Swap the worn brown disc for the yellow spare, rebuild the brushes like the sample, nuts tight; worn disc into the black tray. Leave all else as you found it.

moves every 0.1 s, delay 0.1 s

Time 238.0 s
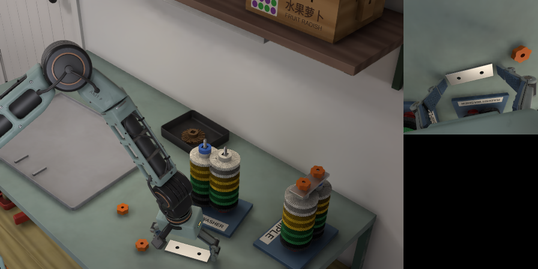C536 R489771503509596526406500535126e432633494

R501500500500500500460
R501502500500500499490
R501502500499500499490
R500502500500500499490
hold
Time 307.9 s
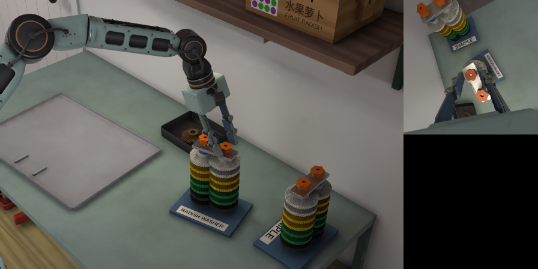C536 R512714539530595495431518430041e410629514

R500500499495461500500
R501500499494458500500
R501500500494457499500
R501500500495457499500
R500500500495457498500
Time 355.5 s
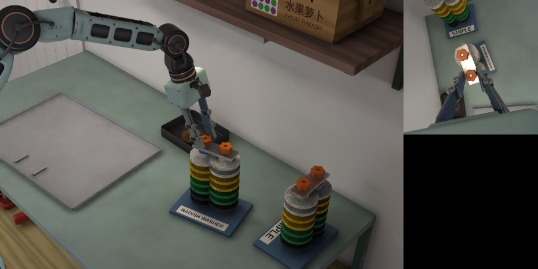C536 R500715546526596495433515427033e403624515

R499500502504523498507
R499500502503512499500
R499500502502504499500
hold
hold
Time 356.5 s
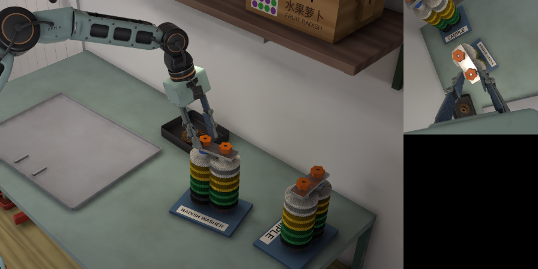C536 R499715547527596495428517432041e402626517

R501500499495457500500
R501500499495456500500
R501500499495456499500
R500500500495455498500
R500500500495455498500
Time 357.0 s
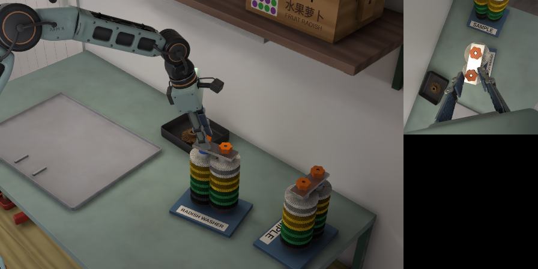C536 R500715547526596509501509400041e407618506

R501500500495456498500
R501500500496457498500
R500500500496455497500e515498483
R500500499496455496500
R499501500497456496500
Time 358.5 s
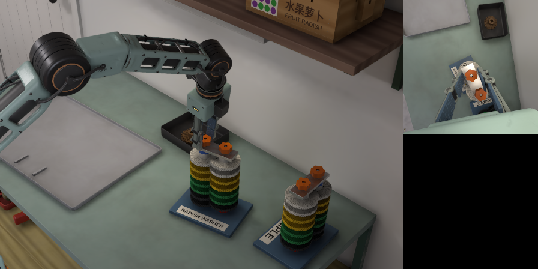C536 R500715546493596527560483578041e433625482

R500500500501486498500
R500501500500495499500
hold
R500500500500502500500
R500500500500509501500
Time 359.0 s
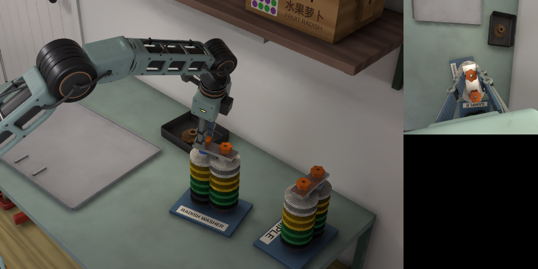C536 R500714546490596525544481588034e436628481

R500500500500517502500
R500500500499527503500
R500500501499534504500
R500500501499537505500e485488508
R500500500500538505500
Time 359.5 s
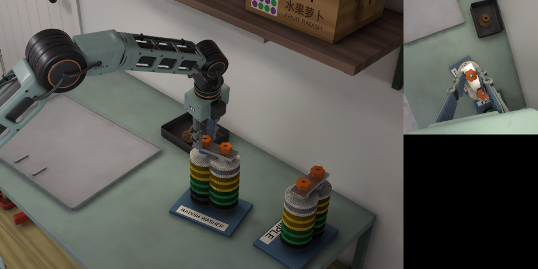C536 R500715547498596528578484560033e432623482

R500499500500537505500
R500499500500538505500
R500499500501537505500
R501499500501537505500
R501499500502537505500
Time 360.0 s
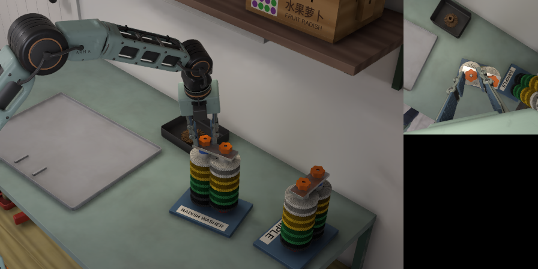C536 R500715547509596526600492494033e423617486

R501499500502538504500
R501498500502538504500
R501498500503537504500
R500499500504538504500
R500499500504538503500
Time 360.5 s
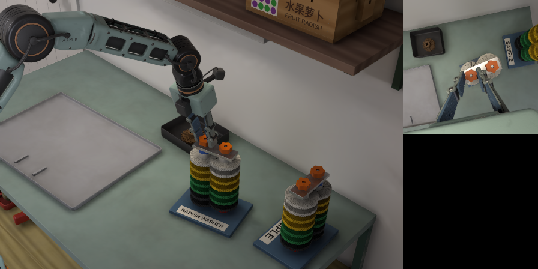C536 R500715547519596520572500431033e416615493

R500499500504537503500
R500499500504537503500
R500499500505538503500e486506520
R499499501505538502500
R499500501505539502500
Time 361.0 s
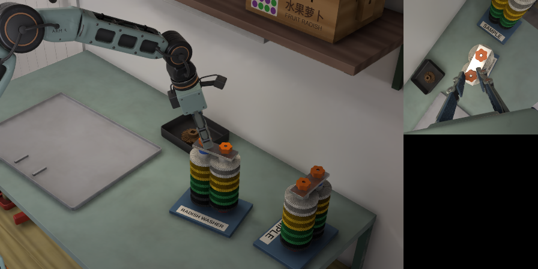C536 R500715547526596510511508401034e409617503

R499500501505538501500
R499500501506538501500
R498501502506539501500
R498501502506539500500
R498501503506537500500
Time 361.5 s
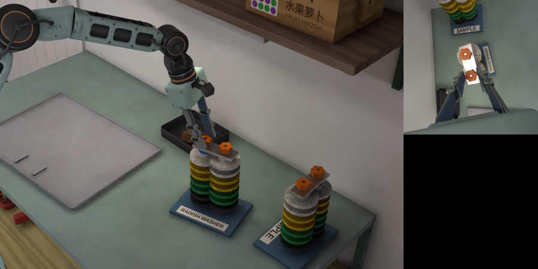C536 R500714546527596498444514418034e403623513

R499501502505531499500
R499501502504524499510
R500501502503514499506
hold
R500501499501501500500
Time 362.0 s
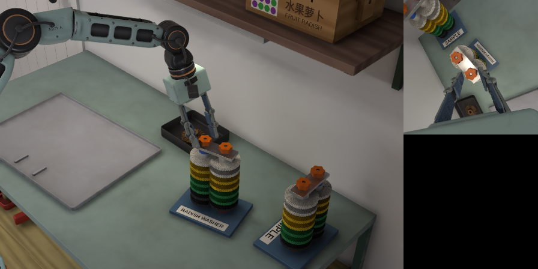C536 R499714547526596491416518449042e402628519

hold
hold
hold
R500500500499490500500
R501500499498478500500
R501500499496468501500
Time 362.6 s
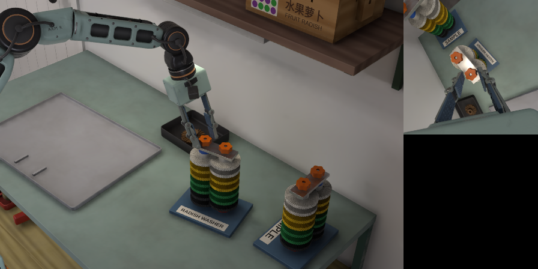C536 R499715547527596493419518445041e402627518

R501500499495460501500
R501500500495456500500
R501499499495456499500
R500500499495456499500
R500500500495456499500
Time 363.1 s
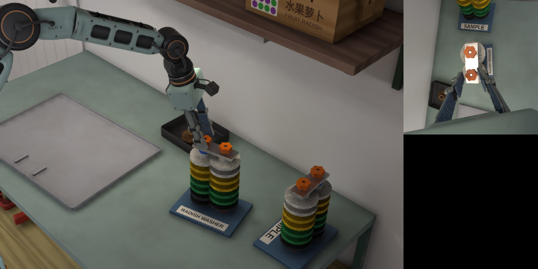C536 R500715547527596505477512404041e405619508

R501500500495456498500
R501500500495456497500
R500501500495456497500
R500500500496456497500e515499483
R500500499497456497500
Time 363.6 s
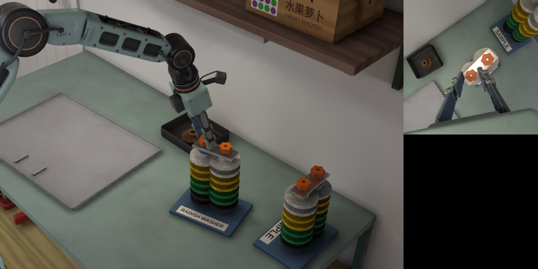C536 R500715547522596517556502417041e413615497

R500500499497456497500
R500500500497455496500
R500501500498456495500
R500501500498456495500
R500500499498455495500
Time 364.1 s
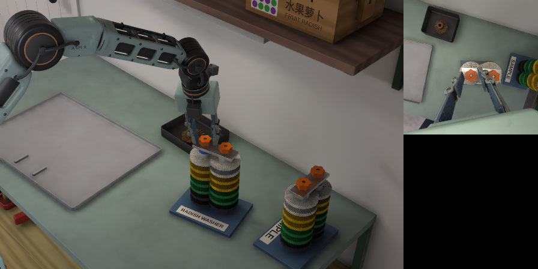C536 R500714547510596526599493485041e422617488

R500501499499456495500
R500501500500456495500
R500501500501455495500
R500501499501457495500
R500500499501465496500
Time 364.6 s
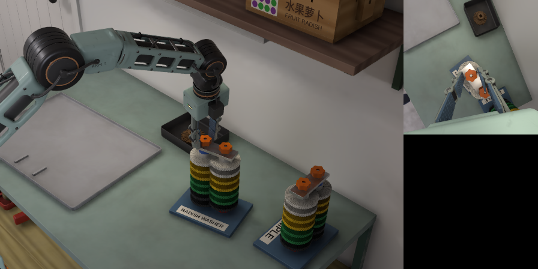C536 R500715547496596527576485564041e432623482

R500500500501473497490
R500501500501485498500
hold
hold
hold
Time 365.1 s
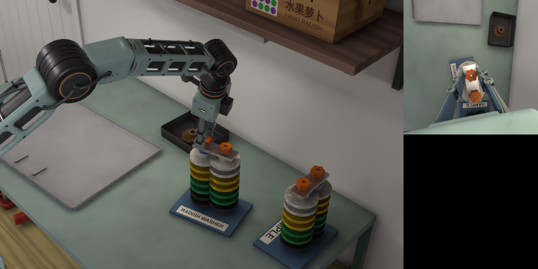C536 R500714546490596526543481588035e436628481

hold
R500501500499502500500
R500500500499509501500
R500500500499517502500
R500500500500527503500
R500500500500534504500e486486505
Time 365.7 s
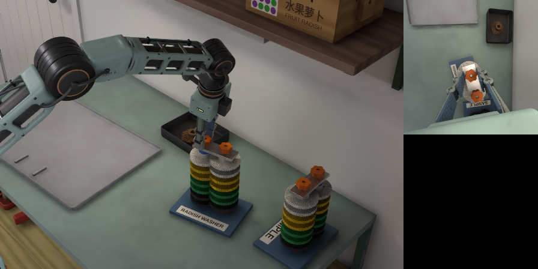C536 R500714547492596526554482582034e435627481

R500500500500538505500
R500499500500539505500
R500499500500538504500
R500499500500538504500
R500499501501537504500
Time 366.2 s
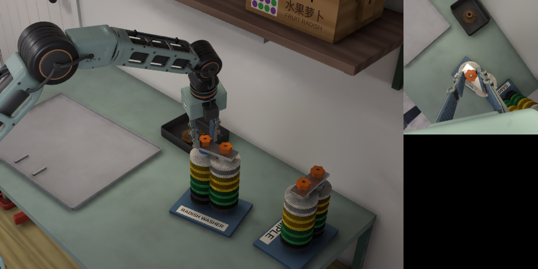C536 R500715547503596528594488531034e427620484

R500499501502538504500
R501498500502538504500
R500498500502538504500
R500498500502537503500
R500499500502538503500
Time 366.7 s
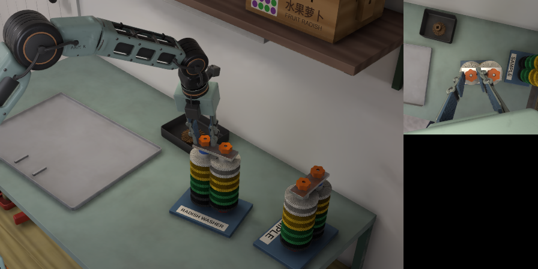C536 R500715547513596524593497464034e420616490

R501499500503538503500
R500499500503538503500
R500499500503538503500
R500499500503537502500
R499499500503530502500
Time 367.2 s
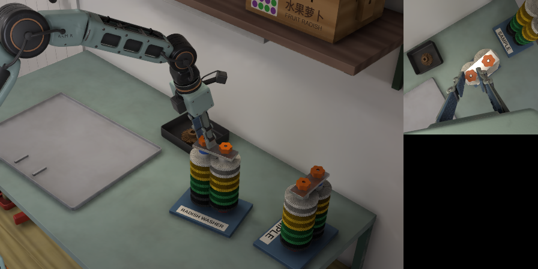C536 R500715547522596516549503413034e412615498

R499500500503522502508
R500500501503513502500
hold
hold
hold
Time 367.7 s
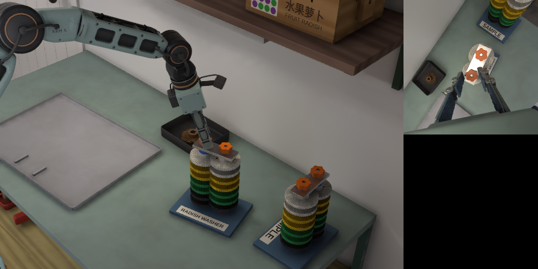C536 R500714547525596511516508402041e409617502

R499500500
hold
hold
R500501500499489499500
R500502499498477499500
R501501499498466499500
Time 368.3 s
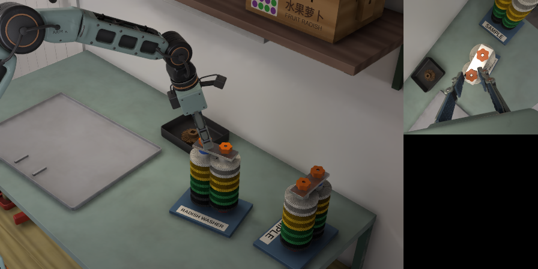C536 R500715547524596513527507404041e409616501

R501500499498458499500e517499481
R501500500499454498500
R501500500499453498500
R501500500499453498500
R500501500499455498500
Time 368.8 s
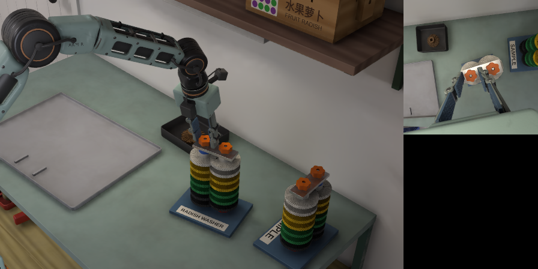C536 R500715547511596525587503451041e419616491

R500501500500462498500
R500500500500472498460
R500500500500484499500
hold
hold
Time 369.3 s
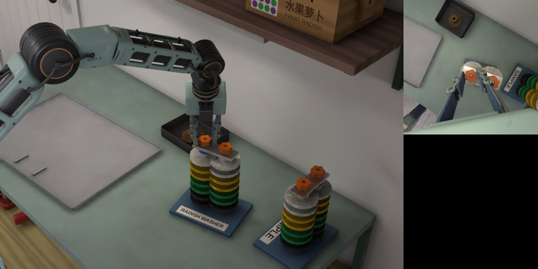C536 R500715547499596528600500502033e428622486

hold
hold
hold
hold
R500501500500503500500
R500502500500506500500
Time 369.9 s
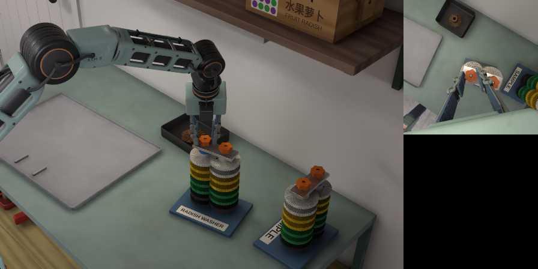C536 R500715547499596528600500502032e428622486

R500502500500510500500
R500502500500512500500
R500502500500512500500
R500502500500510500500
hold
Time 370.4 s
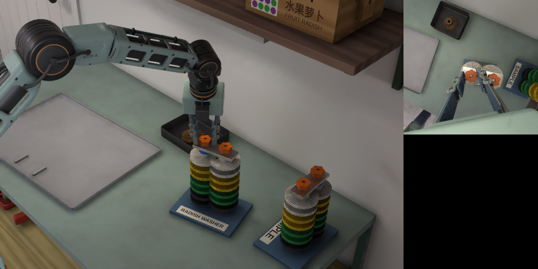C536 R500715547503596528599500489032e426620487

R500502499500504500500
hold
hold
R500502499499505500500
R500502499499508500500
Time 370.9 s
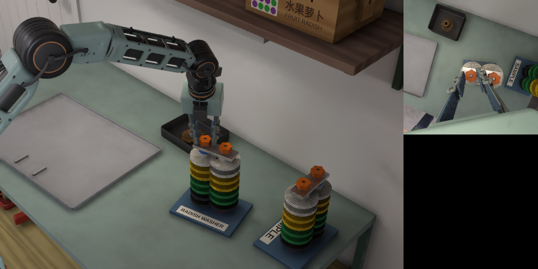C536 R500715547504596528599500485032e425619487

R500502499500511500500
R500502499500513501500
R500502498500513501500
R500502498500511500500
R500502498500509500500
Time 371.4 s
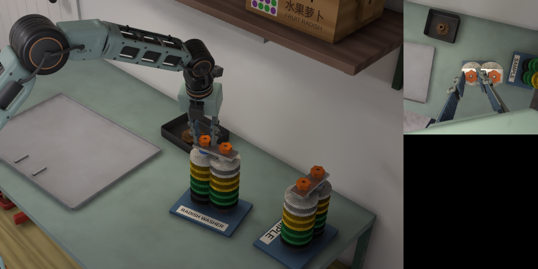C536 R500715547508596527596500472032e423618488

hold
R500502498499506500500
hold
hold
R500502498499504500513
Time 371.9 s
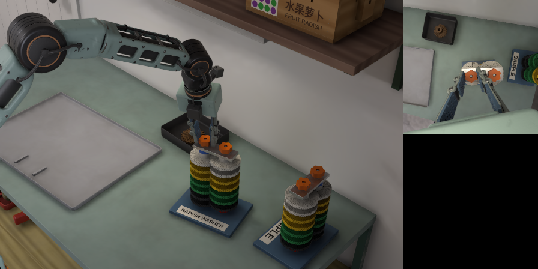C536 R500715547509596527595500467032e422617489

hold
hold
hold
hold
hold
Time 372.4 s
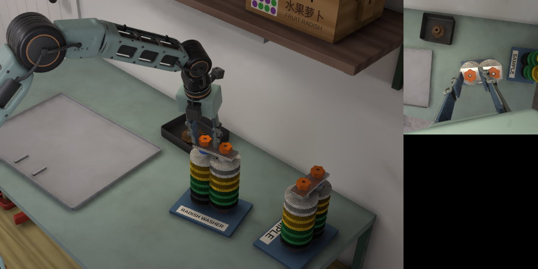C536 R500715547510596526594500465045e422617489

hold
hold
hold
R499500501
hold
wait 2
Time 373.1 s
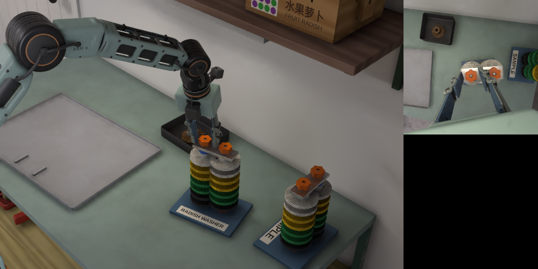C536 R500715547510596525593500464045e421617489

hold
R500497500500503500500
R500495500500506500500
R500491500500511500500
R500489500500515500500
R499487501501517500500
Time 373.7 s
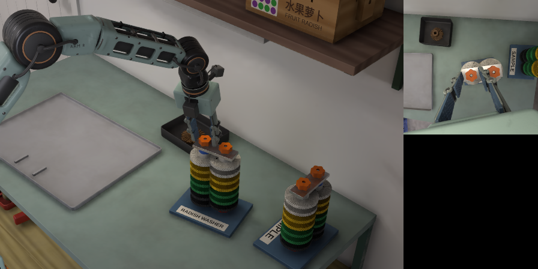C536 R500713547512596524590500456045e419616490

R501486500500516500500
R512486493500509500500
R523486486
R527493482
R524500485500498501500
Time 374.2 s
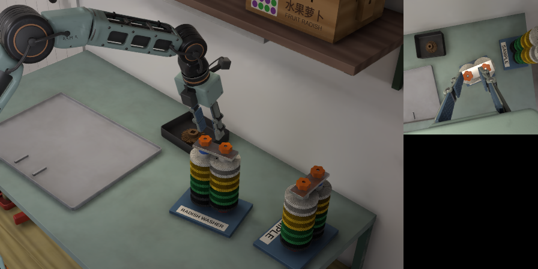C536 R504706544517596522578500438045e417615490

R516503491
R509502495
R504500498500500499500
hold
hold
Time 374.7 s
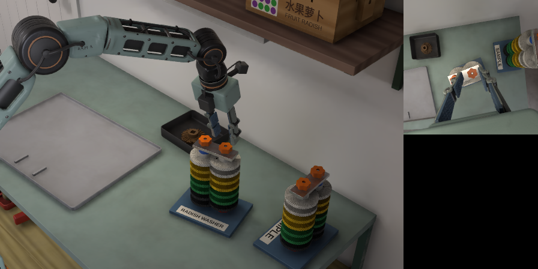C536 R512706539516596522579500439045e423619489

R500500500
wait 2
R501502500500496500500
R501503500500492500500
R501506499500488500500
R501508499501484499500
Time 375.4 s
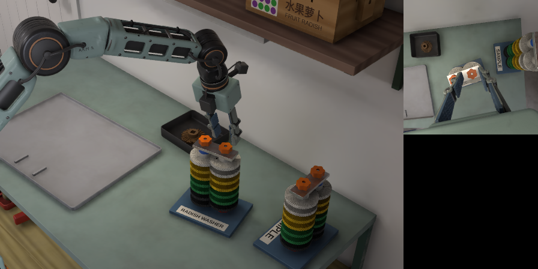C536 R513707539515596523583500444045e424619488

R501509500501482499500
R501508499501481500500
R501509500501480500500
R501509500501481500500
R501509500501482500500
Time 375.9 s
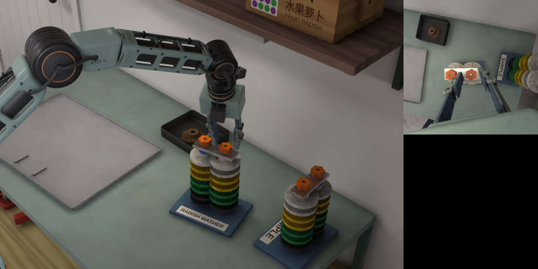C536 R513711539507596528597500474045e430623484

R500507500501484500500
R499506500501488500500
R500503500501493500500
R500502500500496500500
hold
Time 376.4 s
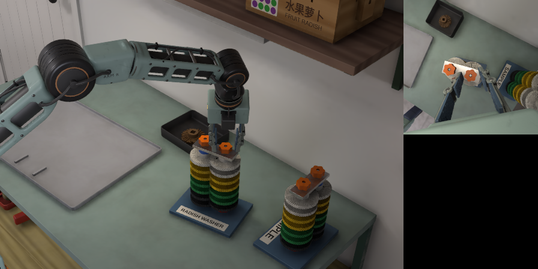C536 R513714539500595531600500499045e436629482

hold
R500500500500500500486
hold
hold
hold
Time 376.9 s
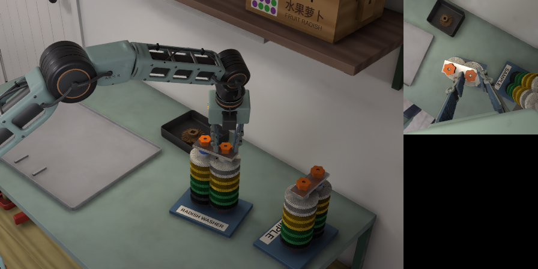C536 R513715539499595531600501501033e436629482

hold
hold
R501500500500504499500
R501500500500509499500
R501500500500514500500e490490505
R501500501501517500500
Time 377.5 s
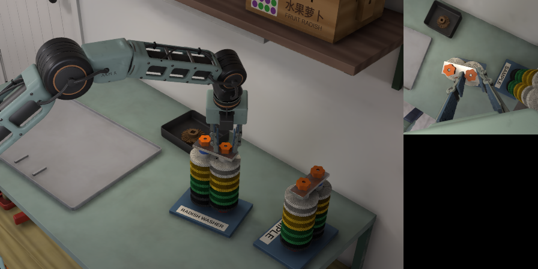C536 R513715539502595530600500493033e435628482

R501500501500519500500
R501500500500519500500
R501499500500519500500
R501499500500519500500
R501499500500519500500
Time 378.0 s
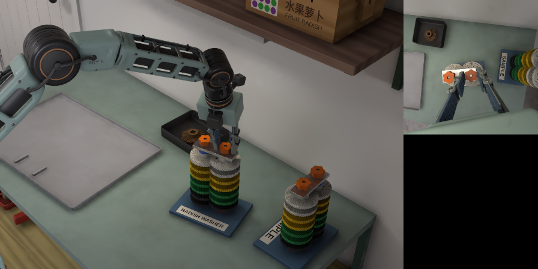C536 R513715539512595528592500461033e429622485

R501499500500518500500
R500499500500515500500
R500499500500512500500
R500499500500507500500
R500499499500504500500
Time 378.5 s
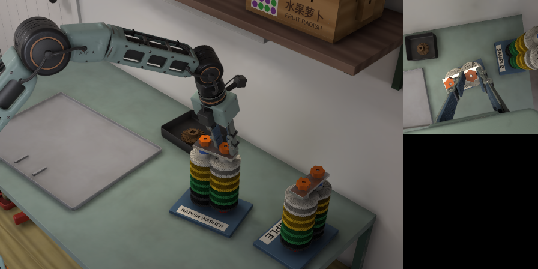C536 R513715539519595524579500438033e424619489

hold
hold
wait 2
R500499500500500500490
R500499500500500500490
R500499500500500500490
